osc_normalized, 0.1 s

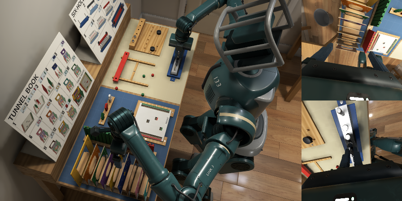R 306 -290 874, 0 2 -100, -100 1 0, 12. L 384 372 1084, -1 0 -100, 0 -100 0, 110. Base. Camera 223 770 2067, 11 -53 -84, -97 -26 4

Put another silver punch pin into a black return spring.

[0.000, 0.000, 0.000, 0.000, 0.000, 0.000, 1.00, 0.000, 0.000, 0.000, 0.000, 0.000, 0.000, -1.00, 0.000, 0.000, 0.000]
